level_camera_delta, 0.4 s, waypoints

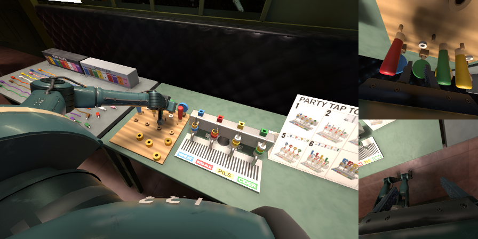R 460 203 -36, 0 100 0, 85 0 -52, 110. L -46 501 594, 26 71 66, -93 0 37, 31. Base. Head 32 45. Camera 586, 0 71 71, 100 0 0

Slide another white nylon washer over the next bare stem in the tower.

R500500500 L498556501500500500500 B500500500 E500500
